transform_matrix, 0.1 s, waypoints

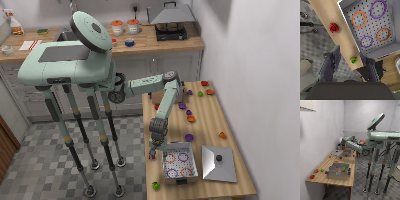R 458 -407 254, -1 0 -100, 91 -42 -1, 56. Base. Camera 429 -1138 1311, 0 75 -66, 100 -4 -4
matrix: 0.422 0.907 -0.008 0.458 0.907 -0.421 0.004 -0.407 0.000 -0.009 -1.000 0.254; gripper: 0.056
base: 0.000 0.000 0.000

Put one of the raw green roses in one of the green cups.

matrix: 0.388 0.922 -0.002 0.438 0.922 -0.388 -0.005 -0.482 -0.005 0.000 -1.000 0.239
